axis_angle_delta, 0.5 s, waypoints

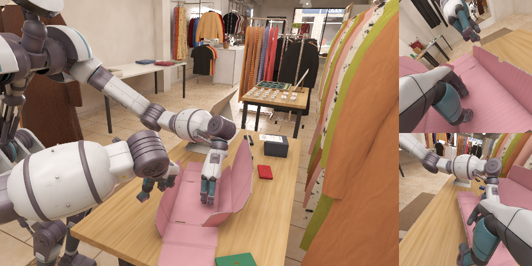R 652 -190 114, -32 8 -94, 37 93 -4, 33, tips 23 21 138, 24 95 139, 8 54 93. L 788 -32 23, -4 -1 -100, -10 99 -1, 38, tips 21 -29 153, 30 -87 155, 6 -87 154. Base. Camera 918 -781 581, -20 90 -38, 97 23 4

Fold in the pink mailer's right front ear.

right position: -0.9 -2.1 -0.2; rotation: 0.84 -0.25 0.49 41.5; gripper: 3.4; thumb: 0.0 0.0 0.1; index: 0.0 0.0 0.0
left position: -0.2 0.2 -1.2; rotation: -0.20 0.87 0.45 0.6; gripper: 4.6; thumb: 0.3 0.5 0.2; index: 0.0 0.0 0.0; middle: 0.0 -0.5 0.2
base: 0.0 0.0 0.0
